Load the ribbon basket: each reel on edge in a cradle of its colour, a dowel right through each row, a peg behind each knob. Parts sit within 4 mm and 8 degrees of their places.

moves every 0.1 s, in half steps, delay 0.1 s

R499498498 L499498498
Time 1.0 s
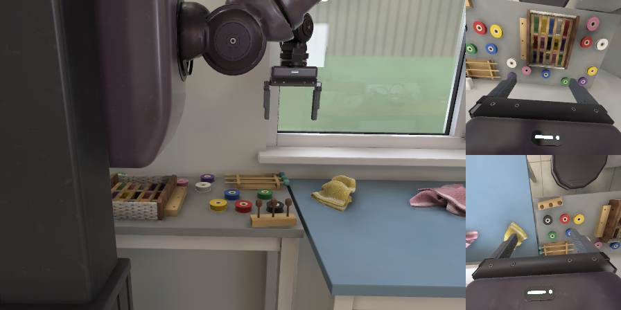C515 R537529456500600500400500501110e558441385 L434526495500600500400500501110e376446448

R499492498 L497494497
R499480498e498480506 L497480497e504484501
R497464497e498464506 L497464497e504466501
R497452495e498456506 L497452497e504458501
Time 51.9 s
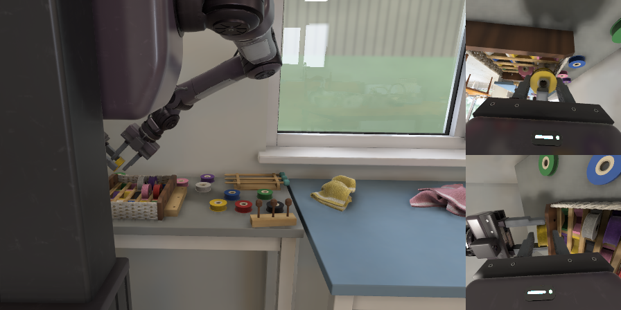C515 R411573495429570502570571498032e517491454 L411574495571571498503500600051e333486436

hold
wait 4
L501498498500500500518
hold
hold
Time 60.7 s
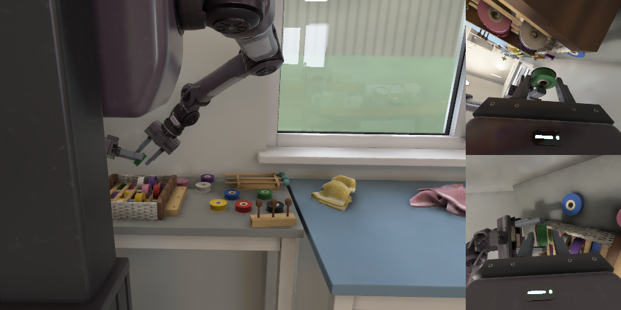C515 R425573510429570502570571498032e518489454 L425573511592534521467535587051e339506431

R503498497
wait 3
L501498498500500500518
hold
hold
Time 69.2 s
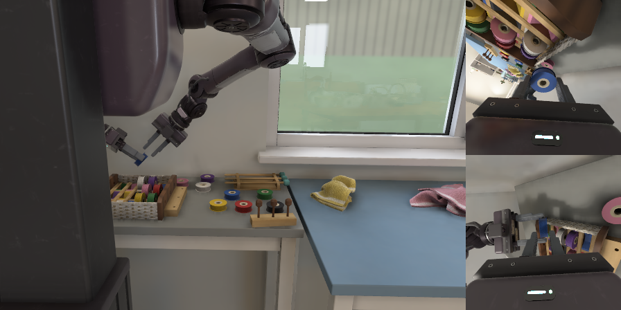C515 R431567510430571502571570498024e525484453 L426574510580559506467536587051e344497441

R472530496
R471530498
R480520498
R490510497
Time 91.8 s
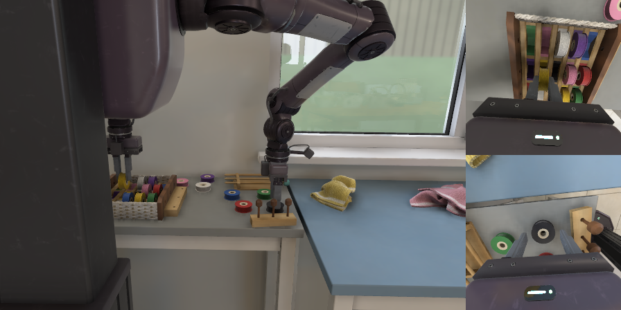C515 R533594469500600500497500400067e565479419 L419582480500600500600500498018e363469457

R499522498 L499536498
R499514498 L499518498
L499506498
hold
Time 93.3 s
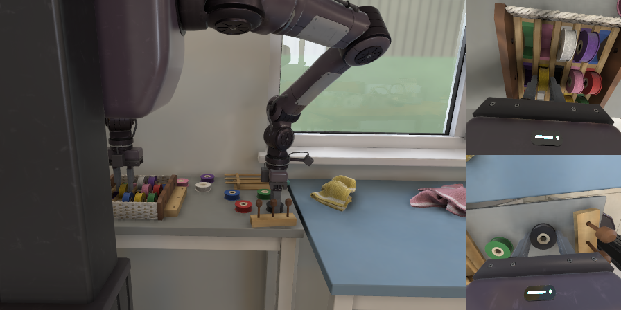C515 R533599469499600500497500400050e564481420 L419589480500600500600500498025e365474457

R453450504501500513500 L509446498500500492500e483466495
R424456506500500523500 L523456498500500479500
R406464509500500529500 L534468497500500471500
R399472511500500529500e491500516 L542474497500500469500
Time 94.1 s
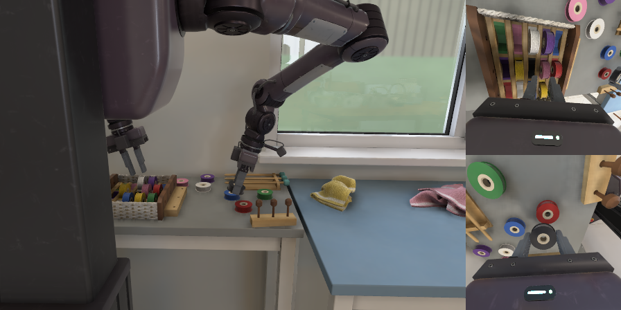C515 R500585473467594501497500400050e563480422 L432575480531595499595469498025e352471452

R398474509502500532500 L547480496499500466500
R399474511502500530500e478516527 L546480498499500466500
R399474511500500529500 L546480498500500469500
R401474512500500531500 L546480498500500469500
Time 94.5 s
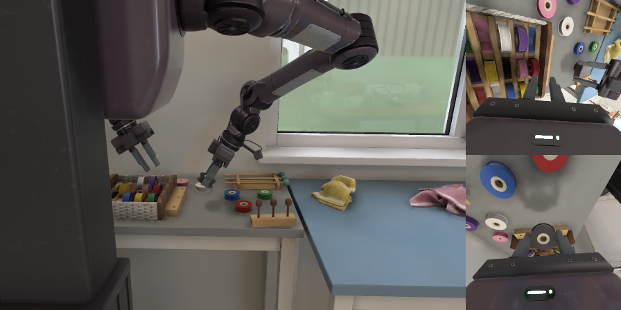C515 R478579476446584502497500400050e560484426 L443570479553585498585447498025e347476449

R415478507501500527500 L540482497500500471500
R442482507501500519500 L528486497502500480500
R466488503501500511500 L515490498501500488500
hold
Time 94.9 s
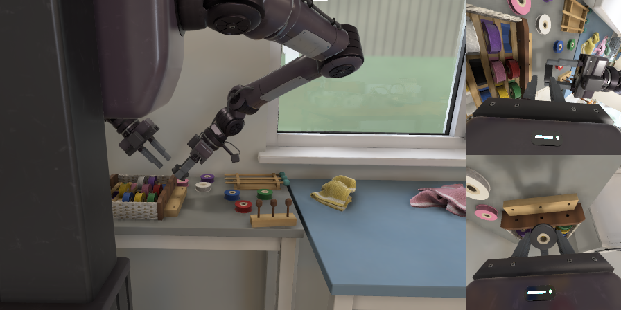C515 R460575479431572501498500400050e556489429 L452567479569572498572431498025e345481447

hold
R501500498
hold
L507506498500500500513
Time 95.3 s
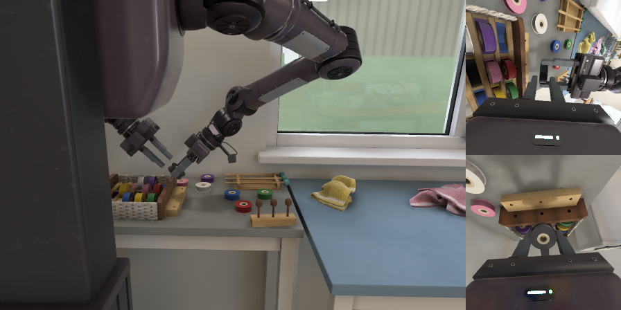C515 R458574479429571502498500400050e555489430 L453566479571571498571429498025e345482447

L521520498
L528528497e533514517
L526524497
L515514498
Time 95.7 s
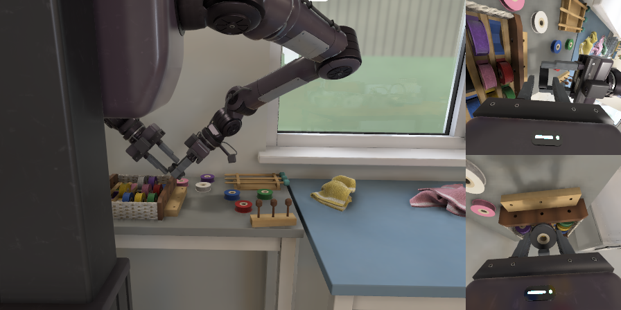C515 R458574479429571502497500400050e555489430 L457571479571571498571429498038e349484449

L505506497
hold
hold
hold
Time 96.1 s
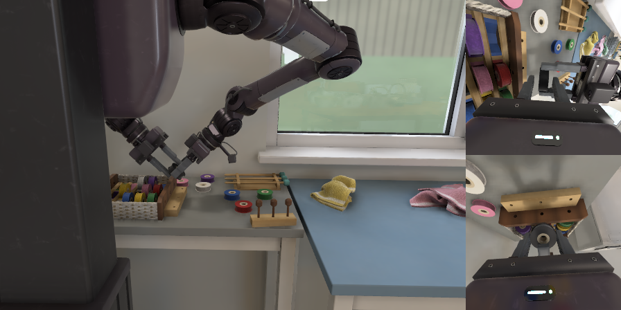C515 R458574479429571502498500400050e555489430 L459573479571571498571429498038e351485450

L498498499500500500463
hold
hold
hold
hold
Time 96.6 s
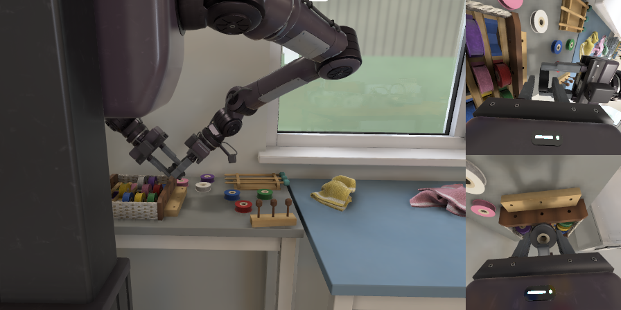C515 R458574479429571502498500400050e555489430 L459573479571571498571429498028e351485450

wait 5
R499498498500500500517
hold
hold
hold
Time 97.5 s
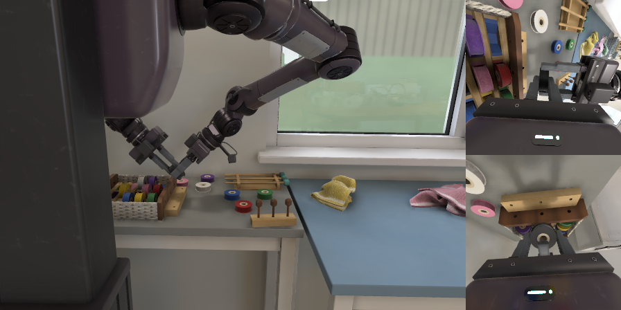C515 R458574479429571502497500400050e555489430 L459572479571571498571429498018e351485450

hold
hold
R511490497501500498500 L492498498500500506500
R532472497500500494500 L480498498500500515500
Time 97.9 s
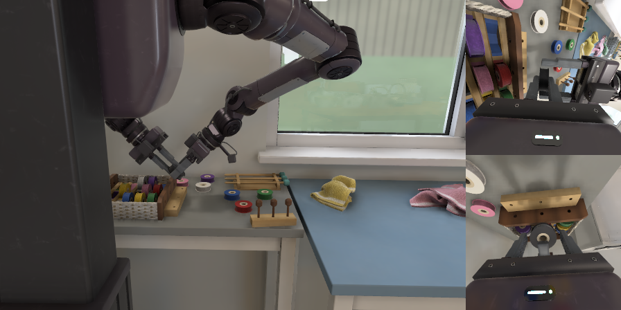C515 R458574479429571502498500400067e555489430 L459573479571571498571429498018e351485450

R554472494500500485500 L467500499500500523500
R572492489501500473500 L459500497500500531500
R581512485499500466500e512470493 L455500498501500534500
R582524483500500465500e506474500 L452500499501500534500
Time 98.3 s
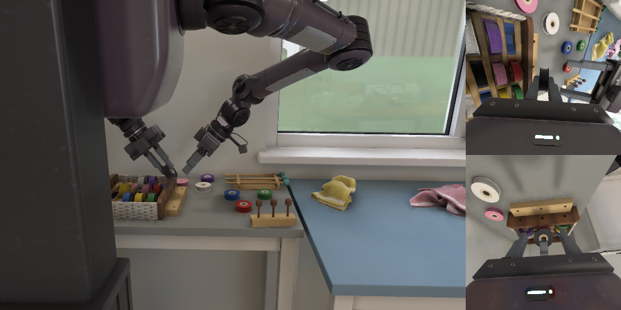C515 R469570478438579502497500400067e560484426 L452573479558581498581442498018e352479451

R580530483500500463500 L452500499500500535500
R578532482500500463500 L451498499500500535500
R578534482500500465500 L451498499501500534500
R578534482498500464500 L451500499501500534500
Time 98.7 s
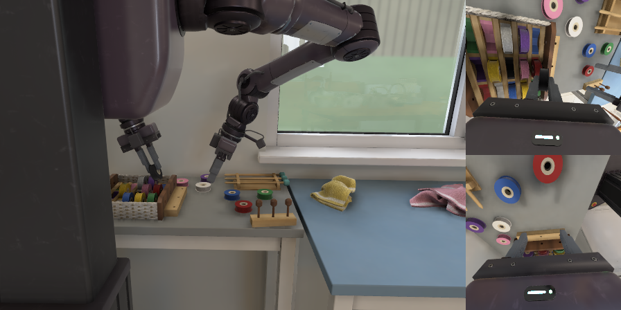C515 R488577474462592502497501400067e561480425 L442573479535594499594465498018e356472454

R575538484498500462500 L452502499500500535500
R571544483500500463500 L452504499500500535500e547476517
R556542487500500469500 L459506499500500529500
R531534492500500477500 L473510499501500519500
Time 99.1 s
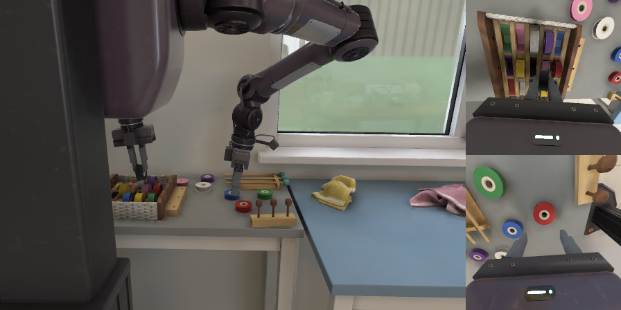C515 R505586470489599500497500400067e560480426 L431573480509600500600491498018e364467457

R514522494500500485500 L487512496499500510500
R503508497
hold
L499498498
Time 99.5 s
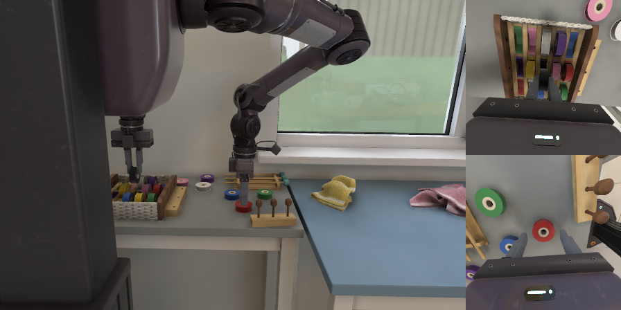C515 R509591470500600500497500400067e558481429 L428575480500600500600500498018e369466458

hold
R498502499 L499512498
R498512499 L499536498
R497522497 L497550497
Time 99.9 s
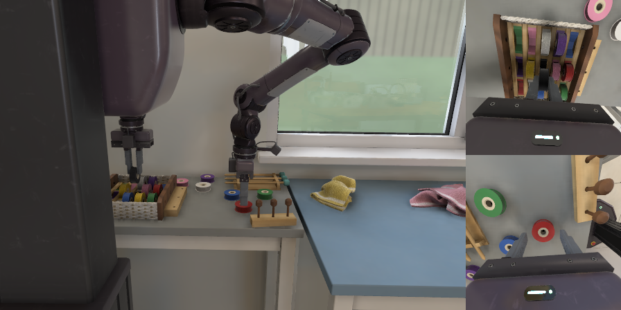C515 R509592469500600500497500400067e557482429 L428576480500600500600500498018e369467458

R499528498 L496552499
R498524499 L498542499502500499500
R499516498 L499528498
R499510496 L499514498
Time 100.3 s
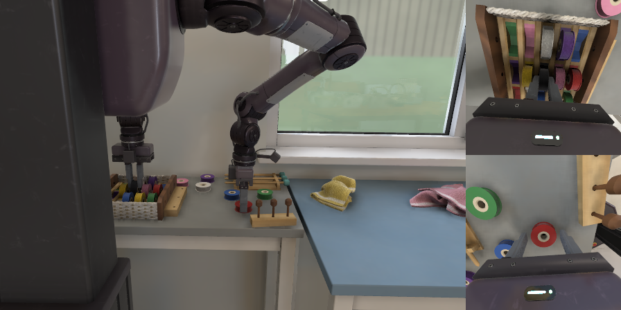C515 R509597470500600500497500400067e556484430 L428587480500600500600500498018e371474459

hold
hold
R498498499
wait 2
R499498498500500500460 L499498498500500500510
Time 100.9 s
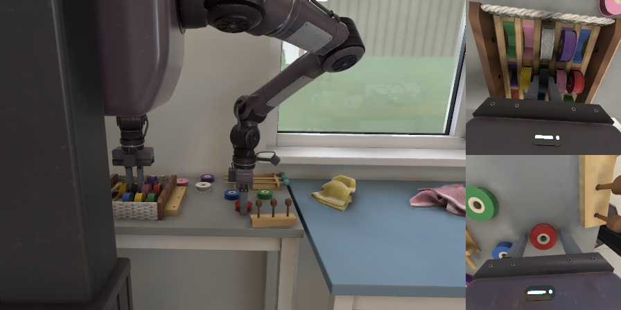C515 R509599470500600500497500400067e556485431 L428589480500600500600500498018e372475459

R499498498500500500460 L499498498500500500507
R499498498500500500460
hold
hold
R498498499500500500460
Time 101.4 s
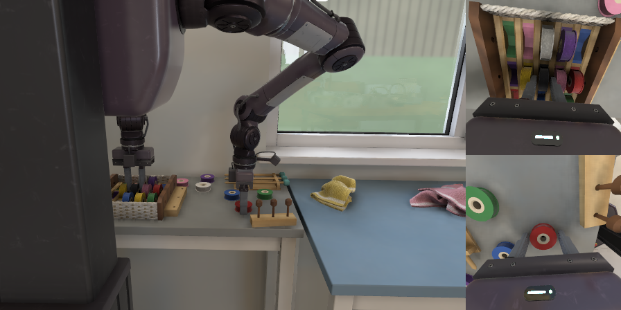C515 R509599469500600500497500400052e556485431 L428589480500600500600500498026e372475459

R498498499500500500490
R499498498501500498490
R496494499500500500490 L499494498
R487474501500500506500 L501470498501500498500
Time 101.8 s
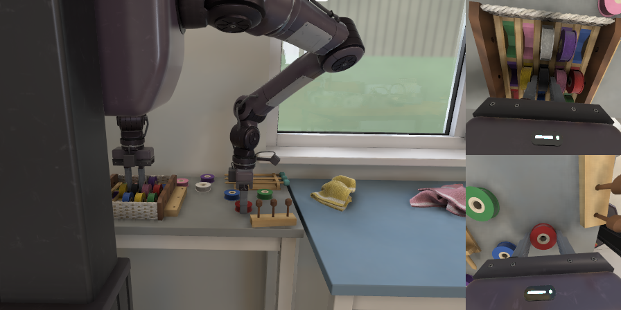C515 R509599469500600500497500400050e555485431 L428589480500600500600500498025e372475459

R476454506501500513500 L504446499500500494500
R451450513502500523500 L514448502501500482500
R431456518500500531500e504490499 L528462506500500469500e451488488
R421464523501500534500e495496509 L533470507498500464500
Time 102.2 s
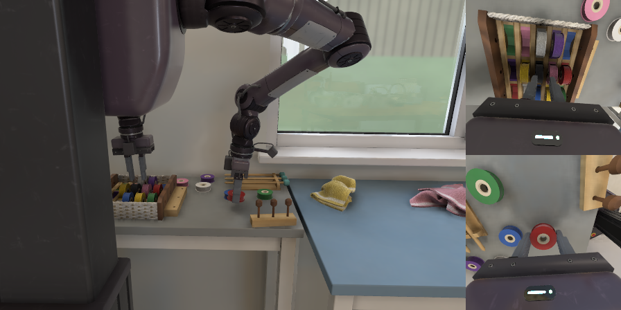C515 R502590472486599501497500400050e558483429 L431580480510600501599490498025e366471458

R418470525500500535500 L539472511498500462500
R416470524500500535500 L540474511500500463500
R419472523500500535500 L542476507500500463500
R419472523500500535500 L543476508500500463500
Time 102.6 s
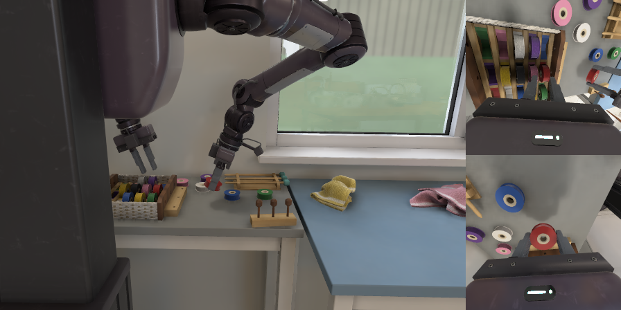C515 R483583478461592501497500400050e557483430 L440574483537593499593463498025e356472454

R418470525500500535500 L543474510500500463500
R418470525502500536500 L540476511500500463500
R423472522503500534500e482518514 L539476511500500465500
R441476517501500527500 L529482506499500473500
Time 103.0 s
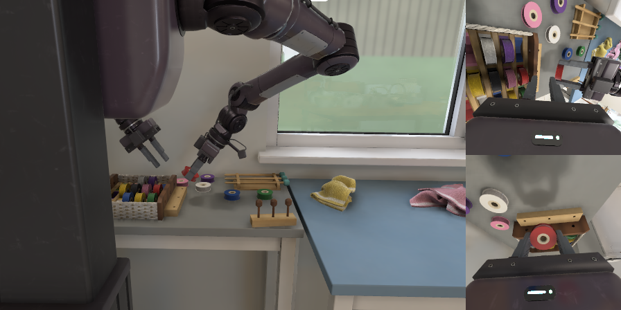C515 R466577484438578502497500400050e554487432 L449569485562579499579438498025e350477450

R462484510500500516500 L520486503499500481500
R481492503500500508500 L510492501501500490500
R494496498
hold
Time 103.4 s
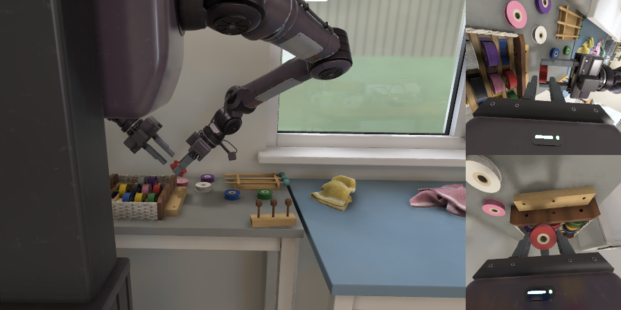C515 R458574486429571501498500400050e552490434 L453566487571571498571429498025e348481449

hold
hold
L499500498
R501500498
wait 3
L515514498500500500514
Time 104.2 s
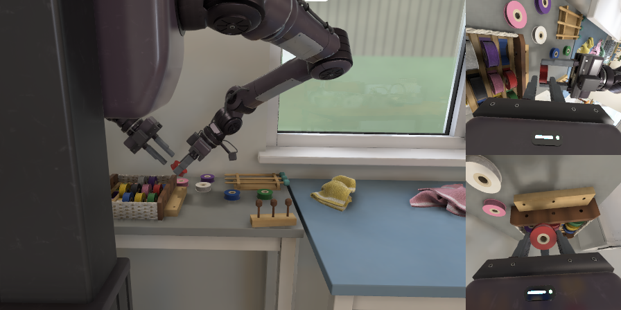C515 R459575486429571502498500400050e552490433 L453567487571571499571429498025e348481449

L528528497498500499500
L530530498
L523522498
L511510497
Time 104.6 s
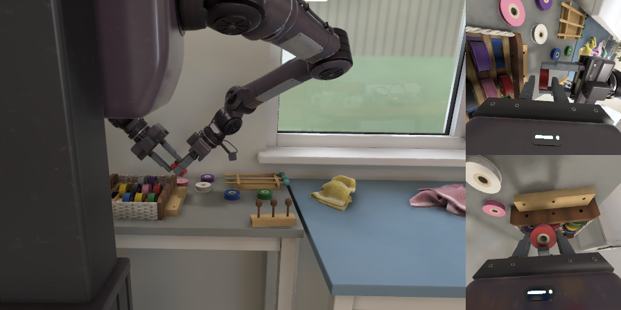C515 R459575486429571501498500400050e552490433 L458572487571571498571429499039e353485451

hold
hold
hold
hold
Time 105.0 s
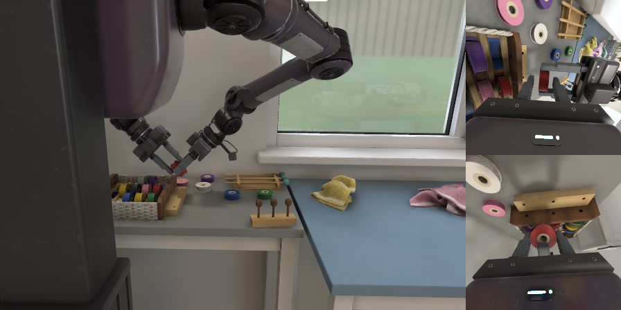C515 R459575486429571502498500400050e552490433 L459573486571571498571429499039e354486451

hold
L499498498500500500462
hold
hold
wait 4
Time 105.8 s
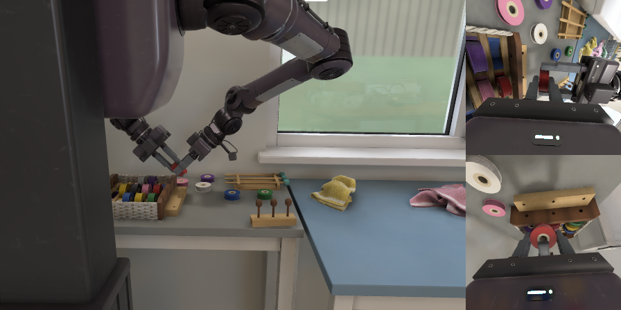C515 R459575486429571501498500400050e552490433 L459573486571571498571429499018e354486451

hold
hold
hold
R501498498500500500518
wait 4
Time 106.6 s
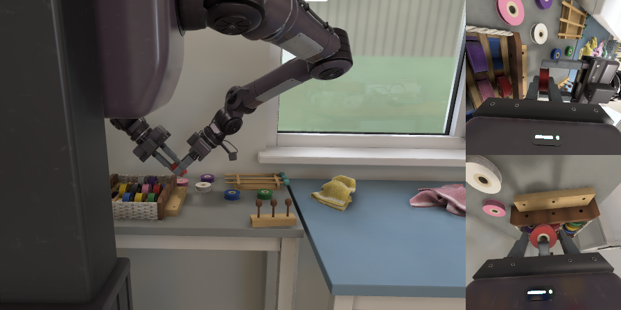C515 R459575486429571501498500400068e552490433 L459573486571571498571429499018e354486451

hold
R509490498500502500500
R525472499499506498500
R528464510496514493500 L491498493501500504500
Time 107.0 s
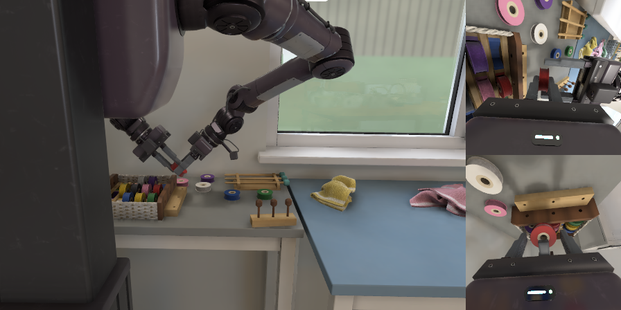C515 R460573486429571502496499400068e553489433 L459573486571571498571429499018e354486451

R515470527493524490500 L477498485501500511500
R499480539491530487500 L464498482500500515500e491474502
R488488544492530485500 L455500477499500518500
R483492547490530485500 L451500476500500523500
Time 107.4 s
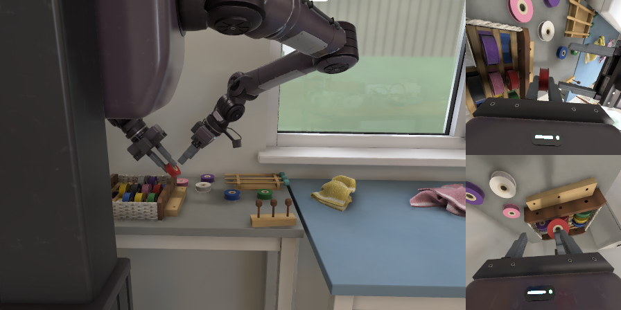C515 R463568493437577511477495403068e554486432 L454573484564577498577436499018e352483451

R483494545489532487500 L449500473502500523500
R484496543490532485500 L452498472500500523500
R484498543490532485500 L452498472500500523500
R481500545492532485500e447494541 L449500473500502523500
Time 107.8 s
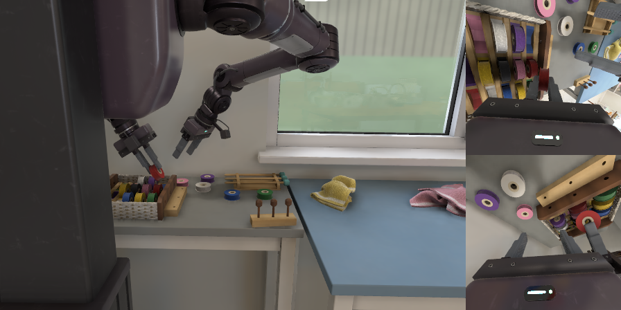C515 R460567504449584517454491412068e547486439 L443573478550587499587450499018e349477450

R482510541492530485500e441496542 L449500473500502523500
R485518539492530485500 L451498474500500523500
R488526534490532485500 L451498474502500523500
R491532526489532487500 L451496474502500523500
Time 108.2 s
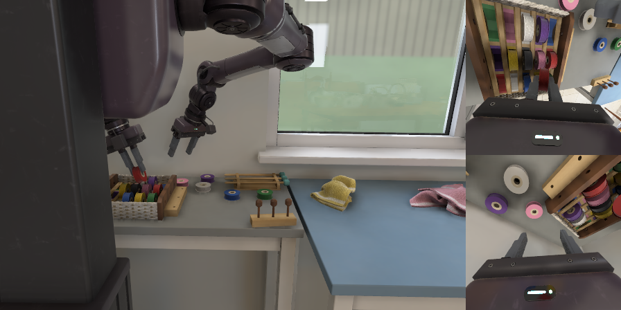C515 R456570514464591522433491426068e535486448 L432573473534594499594466498018e347471449

R493540519491532487500 L452498472500500523500
R499544512492532485500 L452498472500500523500e509478505
R502546507490530485500 L451498474500500523500
R504548501490530485500 L451500474499500525500
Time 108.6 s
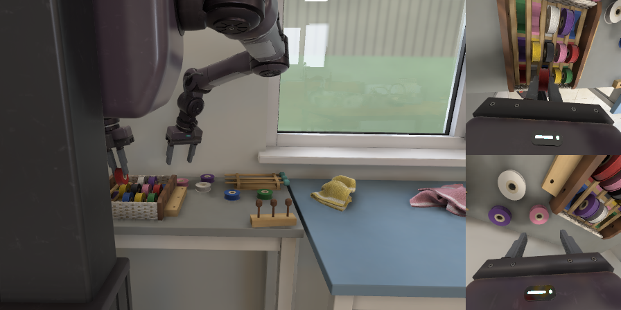C515 R455579518479595521416494446068e522489453 L420573468517598500598483498018e347467449

R505550497492532485500 L451506474499500525500
R505540495493528488500 L460508479501500519500
R505528495494518492500 L477512485501500511500
R503514497497510495500 L492512492500502506500
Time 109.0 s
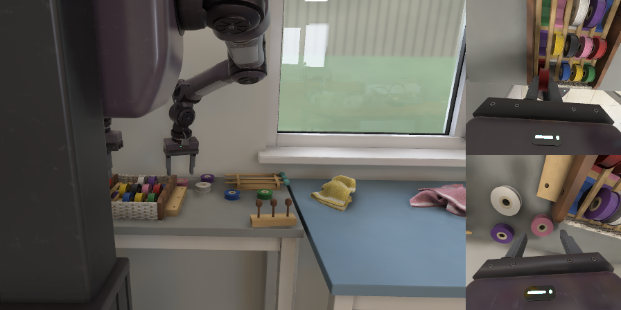C515 R456589518493598517406499465068e509494454 L411574463502600500600498498018e348465450

L499506496
R501498496500502500500
L501498498
hold
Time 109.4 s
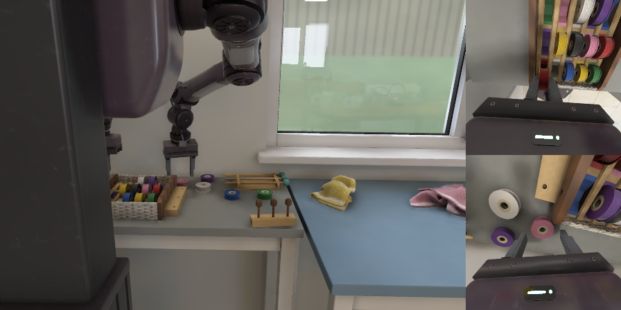C515 R456591518495598516405500469068e506495454 L410576463500600500600500497018e349465451

hold
hold
R503498497 L503498497
hold
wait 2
